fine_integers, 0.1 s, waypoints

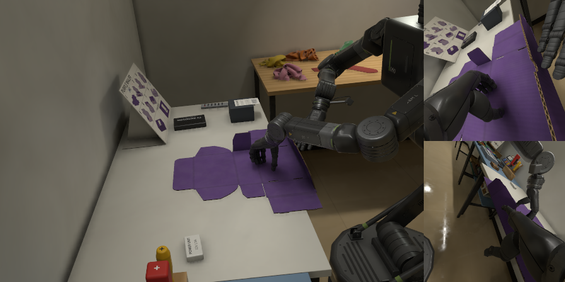R 333 -66 819, 9 13 -99, 60 78 16, 96, tips 15 14 124, 27 143 97, 4 153 102, -16 142 102, -35 114 95. L 533 25 818, 1 0 -100, -42 91 0, 51, tips 15 -14 125, 21 -80 126, 4 -79 125, -12 -80 122, -27 -82 109. Base. Camera 725 1232 1546, 0 -89 -45, -99 5 -10
33313,-6569,81909,9893,29241,2326,9600,1535,1376,12441,2684,14326,9692,437,15338,10178,-1626,14160,10180,-3471,11400,9529,53311,2480,81754,-6751,30610,-31,5054,1452,-1422,12454,2101,-8015,12560,399,-7938,12546,-1240,-7985,12162,-2711,-8157,10939,0,0,0

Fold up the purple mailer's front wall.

35945,-6584,81439,10000,29199,2114,9560,1593,1454,12400,2718,14319,9687,439,15301,10208,-2167,14666,9459,-3556,11695,9218,52908,2722,80459,-6689,30701,220,4958,1327,-1570,12486,2191,-7906,12567,475,-8058,12624,-1242,-7971,12160,-2706,-8144,10940,29,-1,0
